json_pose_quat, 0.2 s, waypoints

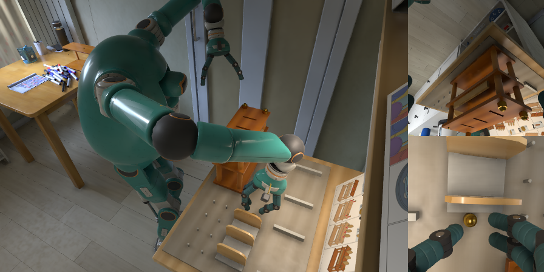R 426 -408 64, -28 -8 -96, -91 33 24, 26, tips 0 -22 146, 12 21 147, -12 21 146. L 328 34 250, 12 -48 -87, 98 20 3, 126, tips 0 75 145, 12 -74 147, -12 -74 147. Base. Camera 323 -867 753, -6 75 -66, 100 4 -5
{"right": {"position": [0.426, -0.408, 0.064], "rotation": [0.140, 0.576, -0.803, -0.051], "gripper": 0.026, "thumb": [0.000, -0.022, 0.146], "index": [0.012, 0.021, 0.147], "middle": [-0.012, 0.021, 0.146]}, "left": {"position": [0.328, 0.034, 0.250], "rotation": [0.208, 0.615, 0.745, -0.153], "gripper": 0.126, "thumb": [0.000, 0.075, 0.145], "index": [0.012, -0.074, 0.147], "middle": [-0.012, -0.074, 0.147]}, "base": [0.000, 0.000, 0.000]}

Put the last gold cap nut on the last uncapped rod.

{"right": {"position": [0.426, -0.409, 0.059], "rotation": [0.139, 0.586, -0.797, -0.047], "gripper": 0.025, "index": [0.012, 0.020, 0.147]}, "left": {"rotation": [0.207, 0.615, 0.745, -0.153]}}
